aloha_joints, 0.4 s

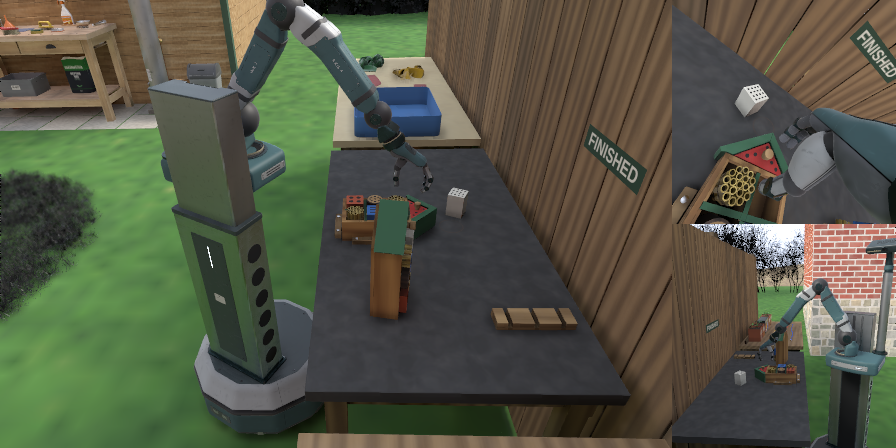R joints 72 24 119 4 1, 232 -484 969, -1 7 -100, 30 -95 -7, 62, tips 15 8 125, 21 85 125, 4 86 126. Torso joints 668. Base. Camera -856 -925 1599, 70 46 -55, 53 -85 -3
[1.259, 0.418, 2.082, 0.065, 0.014, 0.65, 0.015, 0.008, 0.125, 0.021, 0.085, 0.125, 0.004, 0.086, 0.126, 0.668, 0.000, 0.000, 0.000]

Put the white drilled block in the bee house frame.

[1.164, 0.597, 1.806, 0.071, 0.352, 0.65, 0.015, 0.008, 0.125, 0.021, 0.085, 0.125, 0.004, 0.085, 0.126, 0.668, 0.000, 0.000, 0.000]
